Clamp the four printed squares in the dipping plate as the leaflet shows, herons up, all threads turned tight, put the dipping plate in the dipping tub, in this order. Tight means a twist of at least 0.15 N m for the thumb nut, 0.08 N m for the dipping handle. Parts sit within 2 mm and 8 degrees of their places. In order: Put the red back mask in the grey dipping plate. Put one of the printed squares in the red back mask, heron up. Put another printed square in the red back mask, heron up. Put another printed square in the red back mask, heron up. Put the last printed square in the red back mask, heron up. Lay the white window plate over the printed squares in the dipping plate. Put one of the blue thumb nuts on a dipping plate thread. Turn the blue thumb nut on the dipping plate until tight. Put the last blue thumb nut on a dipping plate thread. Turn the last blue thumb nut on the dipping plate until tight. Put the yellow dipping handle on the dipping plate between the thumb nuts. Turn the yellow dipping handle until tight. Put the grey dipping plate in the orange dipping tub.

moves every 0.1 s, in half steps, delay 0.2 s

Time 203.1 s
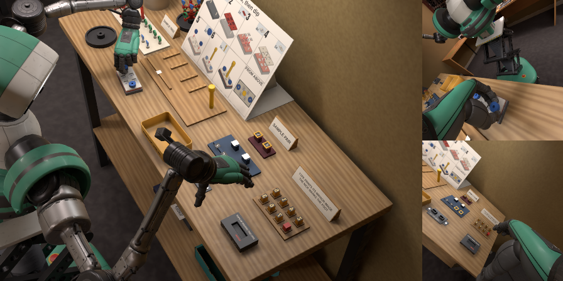C548 R508757441499600500580501560096t515488623i521606624m504606625r487607622l472604602e449767384 L433811612501600500533499594014t516469624i525440625m506439625r490457556l478459551e367758605

L504512500499588503500e541468474
L504512500499546503500
hold
L501512502500502500500t499484495
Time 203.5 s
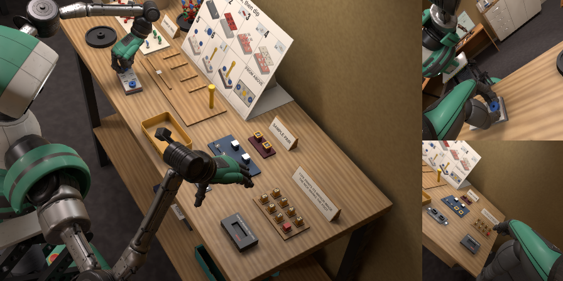C548 R508757441499600500580501560096t515488623i521606624m504606625r487607622l472604602e449767384 L433811612500600500584500554014t516468624i525440625m506439625r490457556l478459551e379754599

hold
Lt499485496
L503504501t500493498i498505499m500503499
L503494501t501500500i500499500m500500501e500486496
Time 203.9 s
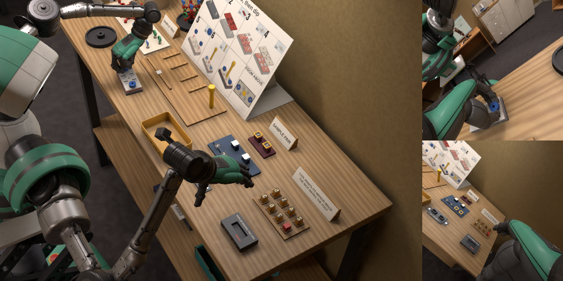C548 R508757441499600500580501560096t515488623i521606624m504606625r487607622l472604602e449767384 L433811612500600500586500552014t515468624i525440625m506439625r490457556l478459551e380753599

L503482501t500501500i500499500m500499500e506474493
L502470499t500501500i500498500m500499500e505468491
L501472497500472500500t500501500i500498500m500498499e496482497
L500484496502430499500t500503499i500497499m500497499e480496509
